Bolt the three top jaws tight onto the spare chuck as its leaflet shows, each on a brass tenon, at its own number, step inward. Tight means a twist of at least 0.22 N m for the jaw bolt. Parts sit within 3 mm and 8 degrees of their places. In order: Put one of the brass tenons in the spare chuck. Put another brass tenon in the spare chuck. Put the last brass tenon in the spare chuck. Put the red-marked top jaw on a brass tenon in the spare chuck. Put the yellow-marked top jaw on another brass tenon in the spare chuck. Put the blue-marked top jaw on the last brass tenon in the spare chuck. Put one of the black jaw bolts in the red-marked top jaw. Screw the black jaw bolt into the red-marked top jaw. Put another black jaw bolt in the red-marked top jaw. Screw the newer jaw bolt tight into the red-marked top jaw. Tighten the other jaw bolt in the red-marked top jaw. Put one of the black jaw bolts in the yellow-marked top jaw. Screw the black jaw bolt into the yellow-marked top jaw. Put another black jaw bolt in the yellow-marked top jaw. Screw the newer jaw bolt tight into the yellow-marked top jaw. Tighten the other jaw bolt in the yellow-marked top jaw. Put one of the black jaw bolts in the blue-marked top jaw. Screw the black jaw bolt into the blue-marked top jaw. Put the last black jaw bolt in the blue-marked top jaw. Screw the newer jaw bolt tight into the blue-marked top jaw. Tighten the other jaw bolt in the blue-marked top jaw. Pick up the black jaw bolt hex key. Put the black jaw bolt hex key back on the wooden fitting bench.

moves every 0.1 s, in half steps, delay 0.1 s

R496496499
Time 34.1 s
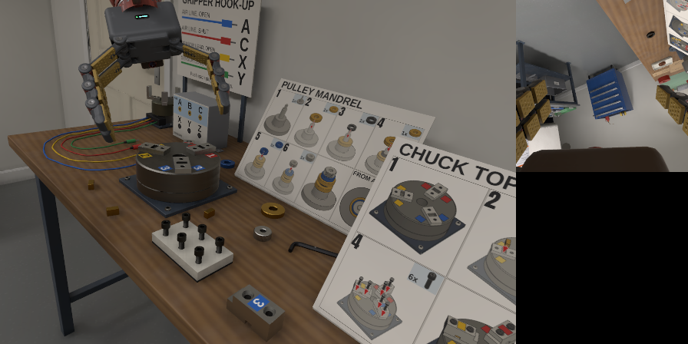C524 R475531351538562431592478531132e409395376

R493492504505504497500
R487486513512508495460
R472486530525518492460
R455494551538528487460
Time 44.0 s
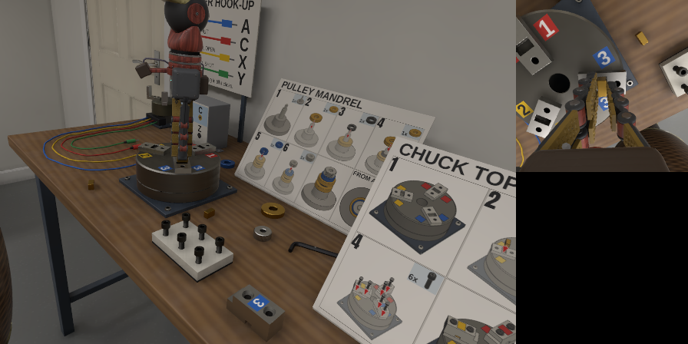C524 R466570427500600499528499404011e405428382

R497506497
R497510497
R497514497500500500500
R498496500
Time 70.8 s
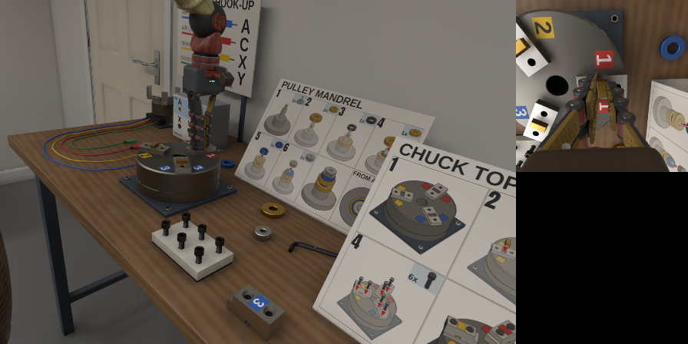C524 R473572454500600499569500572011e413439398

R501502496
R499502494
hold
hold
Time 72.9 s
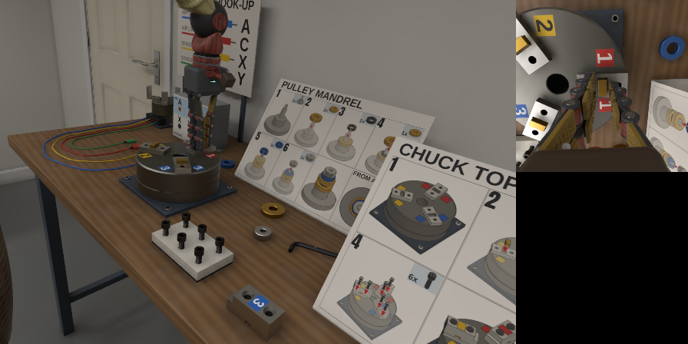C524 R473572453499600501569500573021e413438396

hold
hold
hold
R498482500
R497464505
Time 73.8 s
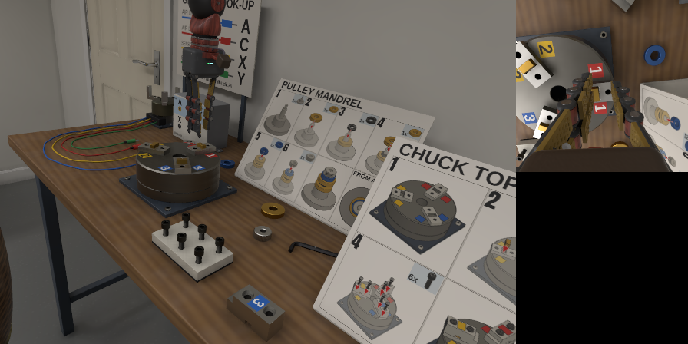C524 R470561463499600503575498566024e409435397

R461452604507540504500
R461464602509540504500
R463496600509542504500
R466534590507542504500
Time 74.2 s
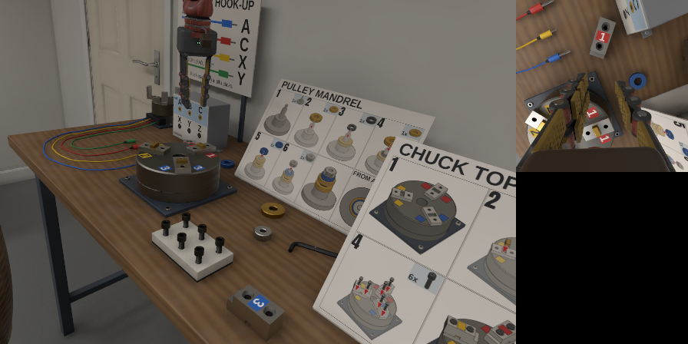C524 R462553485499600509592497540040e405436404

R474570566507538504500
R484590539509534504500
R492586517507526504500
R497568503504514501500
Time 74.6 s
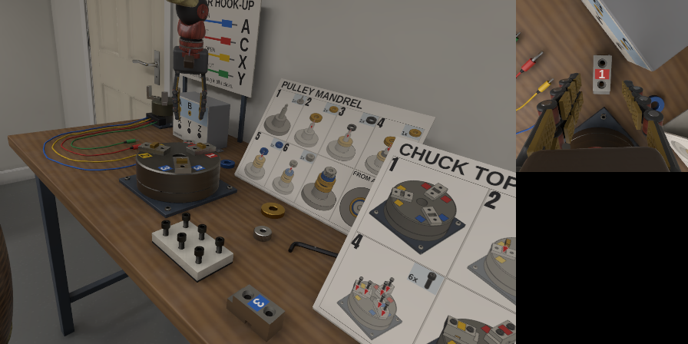C524 R457571499499599513599500512054e407447415

R499548498
R499530496502502500500
R499514496
hold
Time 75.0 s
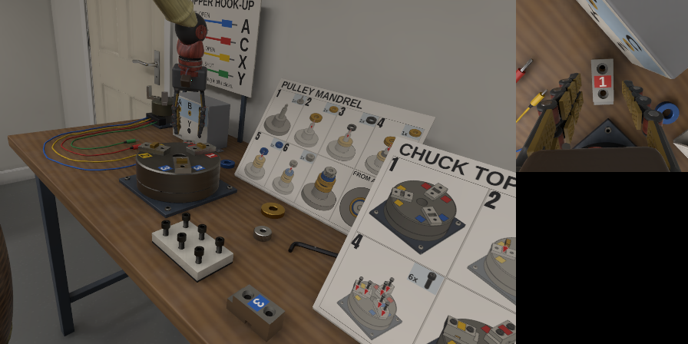C524 R457579499499599514600500509054e409450417

hold
hold
R499514496
R499532496
R501546496
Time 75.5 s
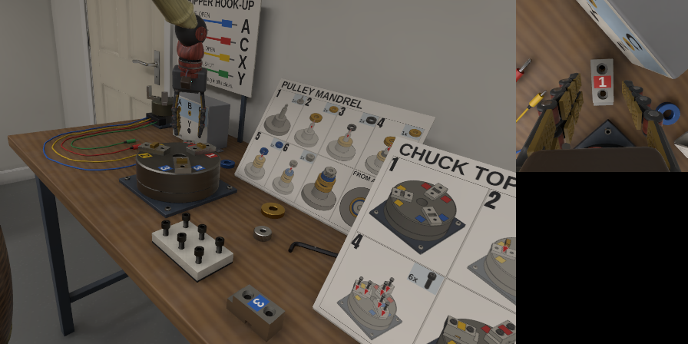C524 R457582498499599514600500509054e410452418

R503548497502502499500
R499540496
R497522497500500500460
R497508497500500500460
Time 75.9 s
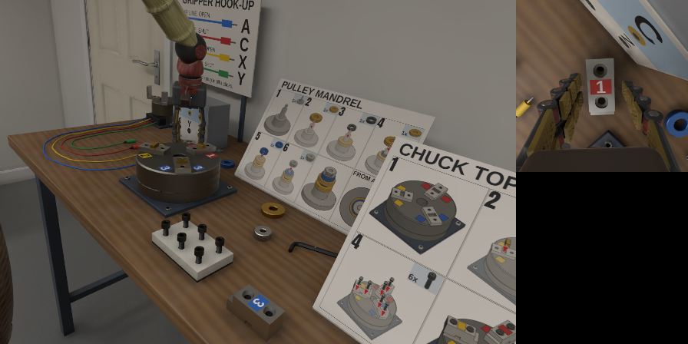C524 R457591498499599515600500508054e411456420

R499504498500500500460
hold
hold
R498496500500500498460
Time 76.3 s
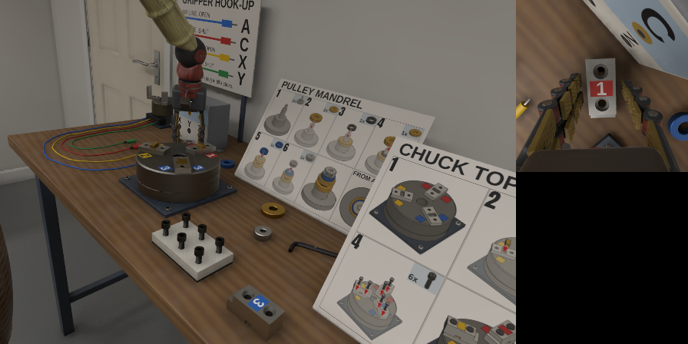C524 R457593498499599514600500508051e412457421

R499496498500500498460
R499496498500500500464
hold
hold
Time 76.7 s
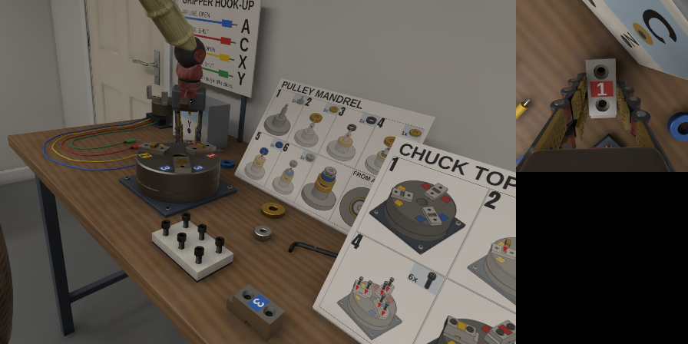C524 R457593498499599515600500508035e412457421

hold
R499478498
R499456498
R502418500
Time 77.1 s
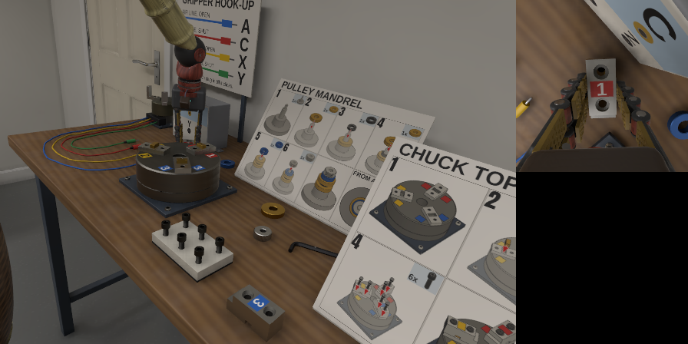C524 R457591498499599514600500508035e411457421

R499386498
R499368494
R502362492
R505364489
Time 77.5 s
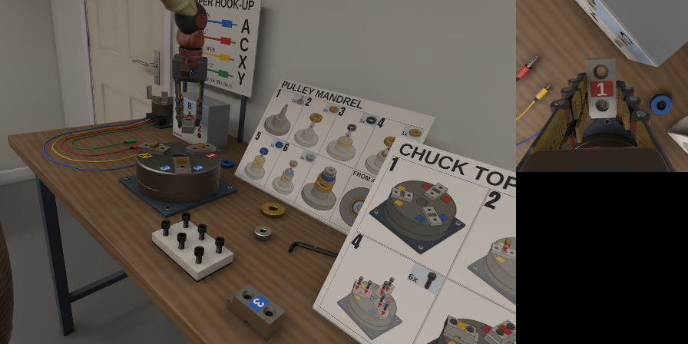C524 R457568497499599515600500508035e407446414

R506366483500504500500
R509372469500520500500
R514382452500538500500
R521426423500546500500
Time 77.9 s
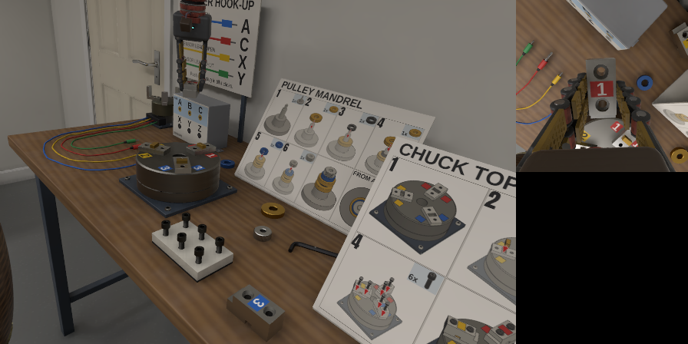C524 R459542492501599515600500498035e402434404

R530476400500546500500
R531530396500546500500
R531560405500548500500
R527576412498546500500
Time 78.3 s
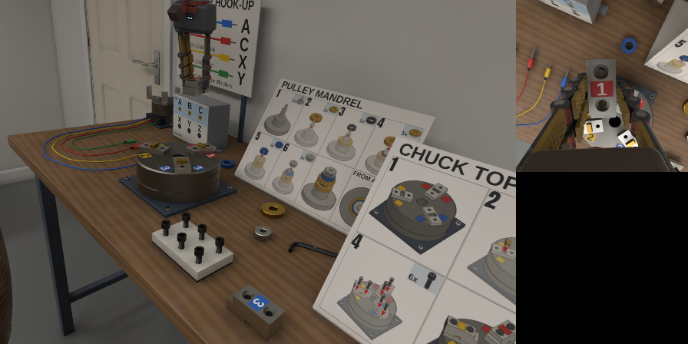C524 R466541472506599514593500464035e399426392

R524572417498542500500
R517562430500538500500
R513550446500530498500
R508536467499522498500
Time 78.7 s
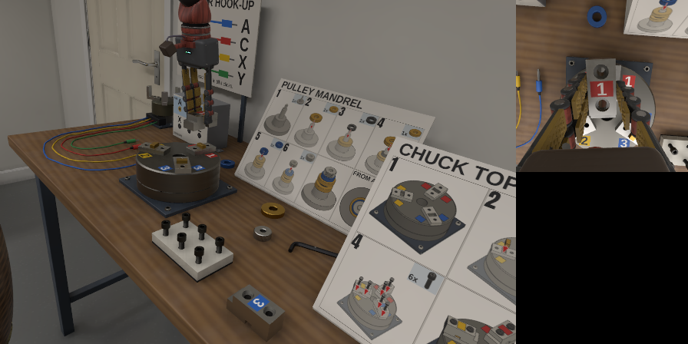C524 R471558456509599512578500437035e402428388

R499524485498514500500
R499510498500506500500
hold
hold
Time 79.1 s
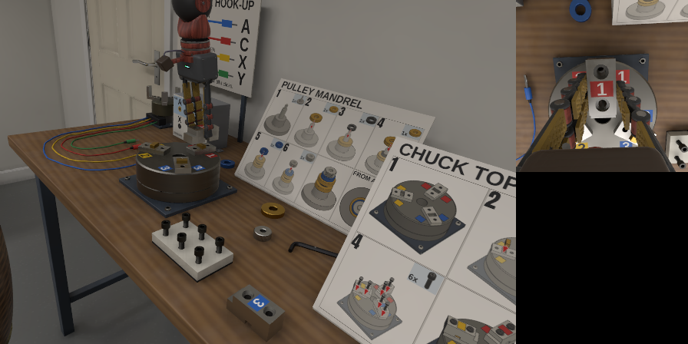C524 R472564453510599511572500431035e405430389

hold
hold
hold
hold
R496494499
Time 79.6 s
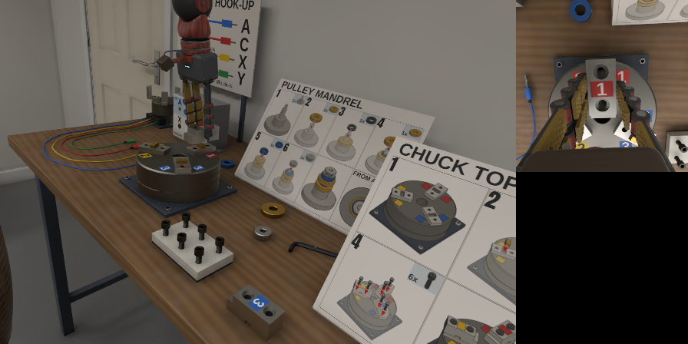C524 R473563453510599511572500431035e404430389

R493498496
R491502496
R492502498500502500500
R496500499
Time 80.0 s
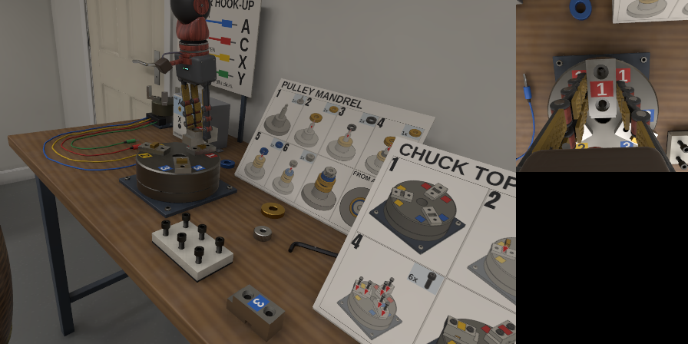C524 R472565453510599511572500431035e404430389

R498500500
R499502498
R497504497
R497504497
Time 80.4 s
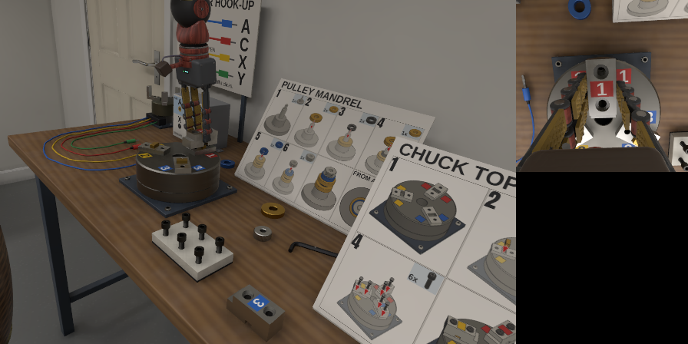C524 R472567453510599511572500430035e405431390

R496506499
R496506499
R497504497
R497504497
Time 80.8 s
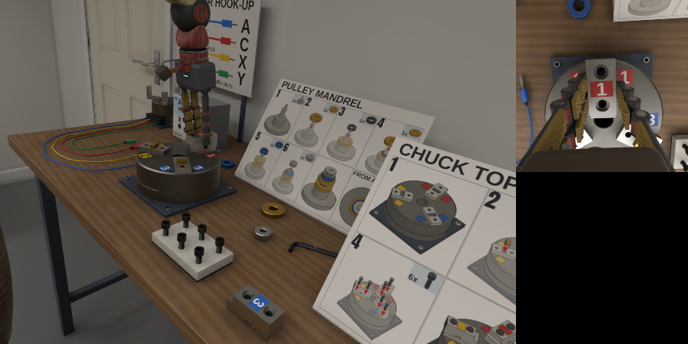C524 R472568453510599511572500430035e406432390

R498494500
R496494499
hold
hold
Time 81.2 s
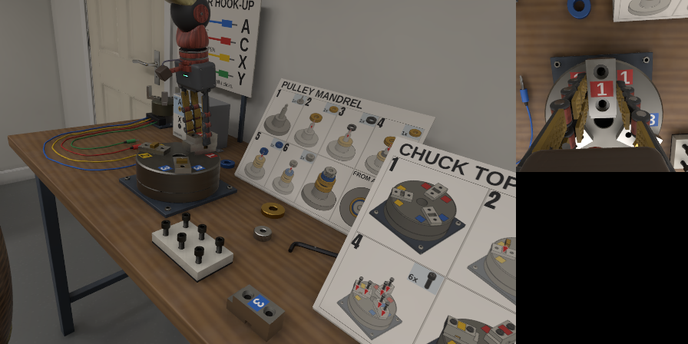C524 R472568453510599511572500430035e406432391

hold
hold
R497492497500500500515
R498494500
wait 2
R497498497
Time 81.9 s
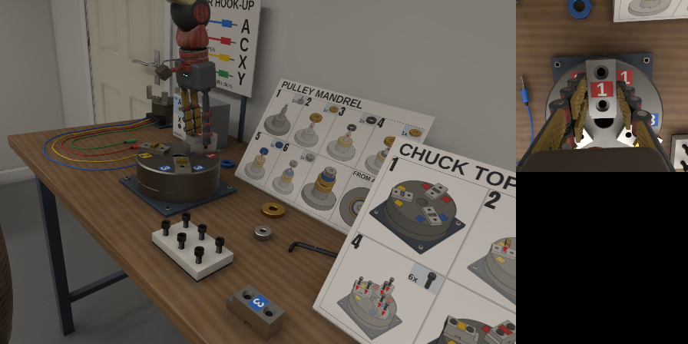C524 R472568453510599511572500430039e406432391

hold
hold
hold
R496478499
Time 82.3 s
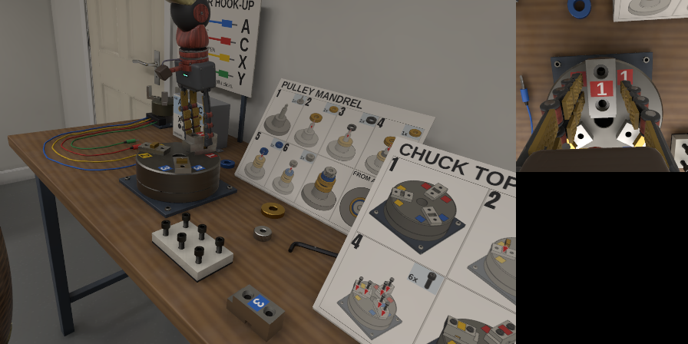C524 R472568453510599511572500430050e406432391

R500458502500504500500
R513446522504524501500
R528450544505550503500
R545470569507570504500
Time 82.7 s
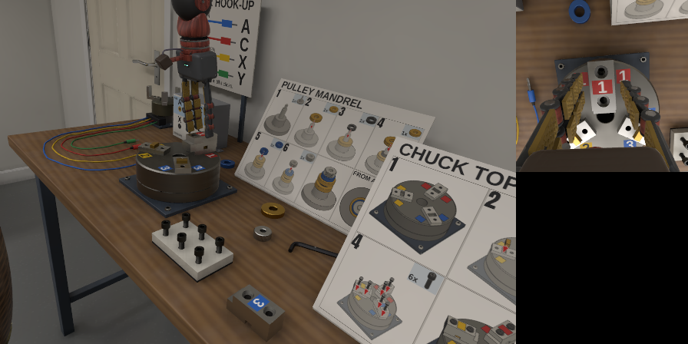C524 R473561455511599511566501425050e404430389

R554492585509580504500
R558502590511584505500
R559502588511586505500
R557504588513586505500
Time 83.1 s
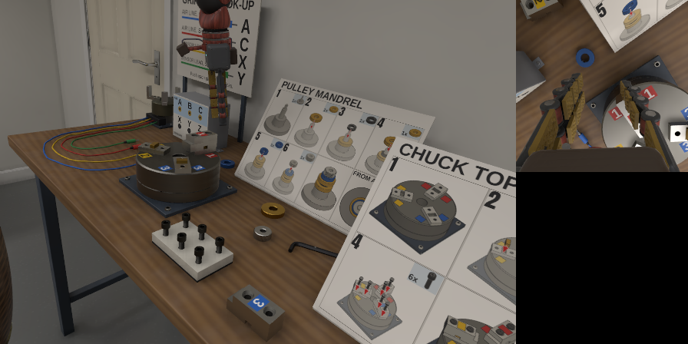C524 R484558472513599510515508401050e411438400

R557504588514584503500
R557510586514584503500
R555518585516584504500
R554530581516582502500
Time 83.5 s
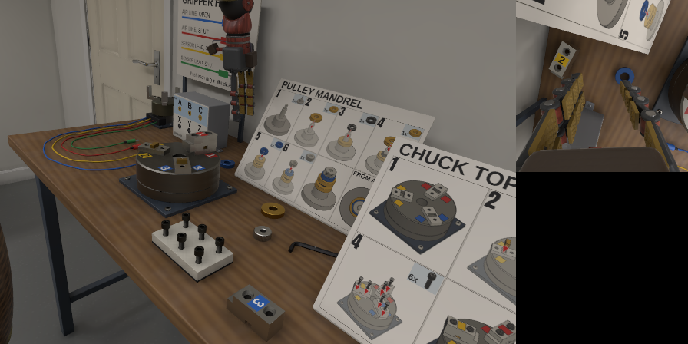C524 R497560491514599509453515413050e421452413

R550542574514572501500
R540554555510544500500
R528560536504516499500
R517548516
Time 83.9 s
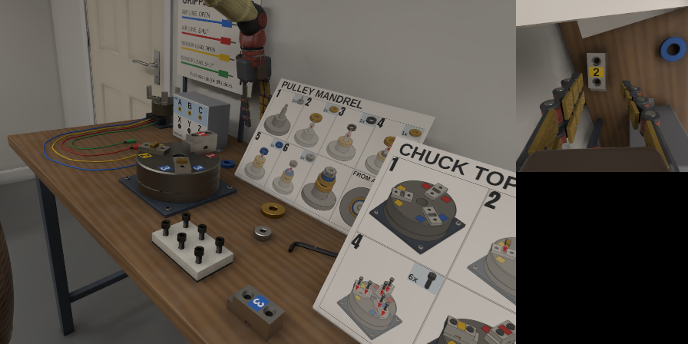C524 R508570508516598509417519448050e429473425

R505530505
R500512498
hold
hold
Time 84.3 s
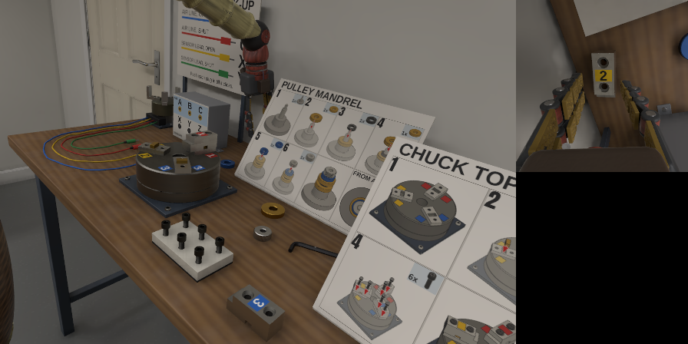C524 R511578510517598510416519449050e431481427

hold
R498514500
R499534498
R500550498
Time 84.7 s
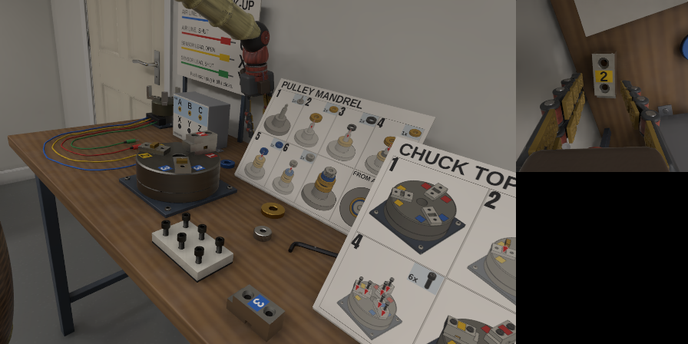C524 R511579510517598510416520449050e432482427

R504552501
R504540501
R500524500502500499460
R498506500502500499460
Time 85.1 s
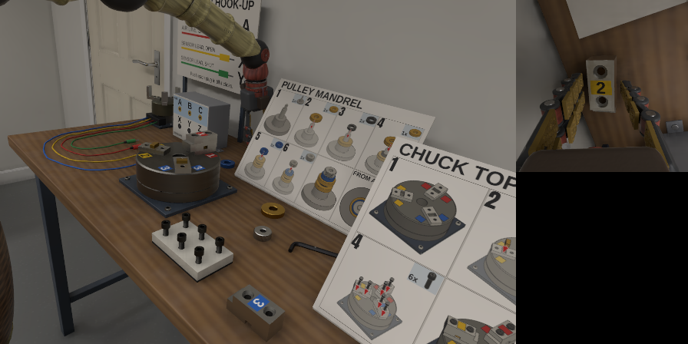C524 R512591511517598510416519449050e433490429

R497498497500500500460
hold
hold
R496496499500500498460
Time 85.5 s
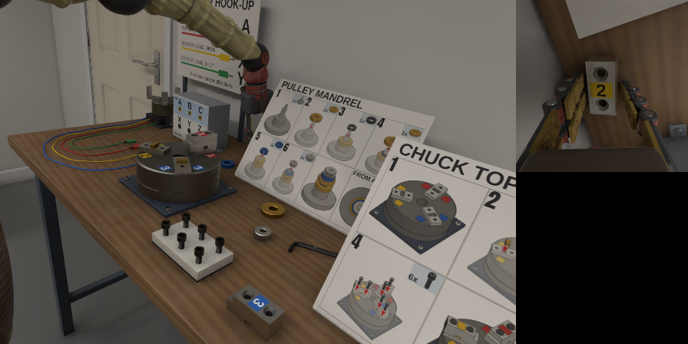C524 R512592511517598510416520449043e434491429

R496496499500500498462
hold
hold
hold
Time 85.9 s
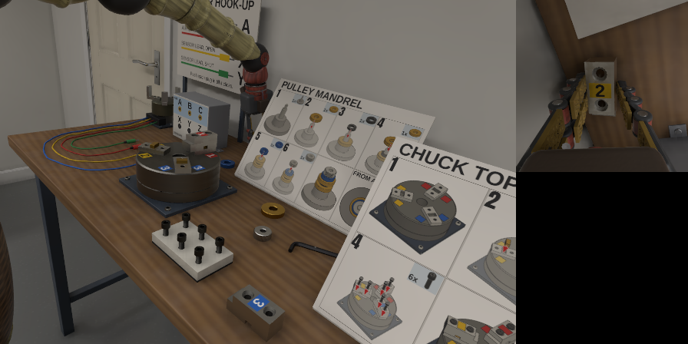C524 R512592511517598510416520449038e433491429

hold
hold
R497488497
R495478497
R491460494
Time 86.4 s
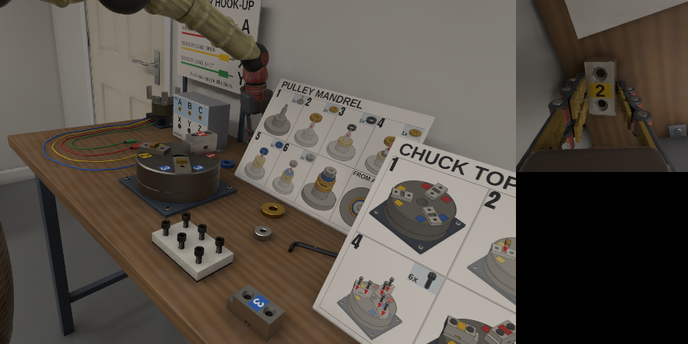C524 R512591511517598510416520449036e433489429

R487442493
R484422490
R475412484
R464410477498492501500
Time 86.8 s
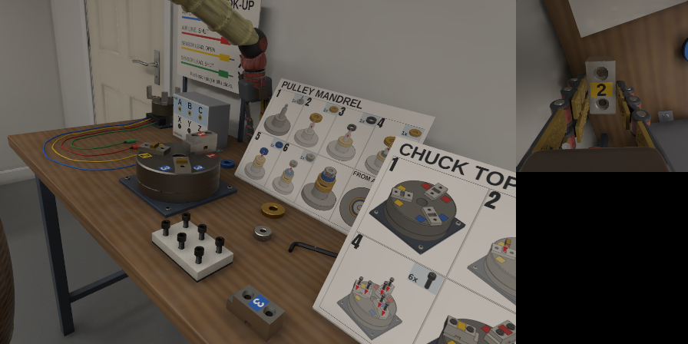C524 R509578509517598511416520449035e430477426

R454414470496482501500
R445424464493476502500
R438434458493474502500
R440448459493474502500
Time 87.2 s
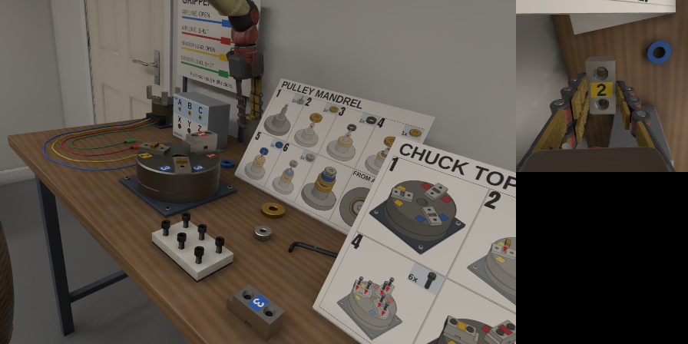C524 R500564502515598510424518438035e424463421

R445460464493478502500
R459472474495484503500
R473480483498490501500
R488488491
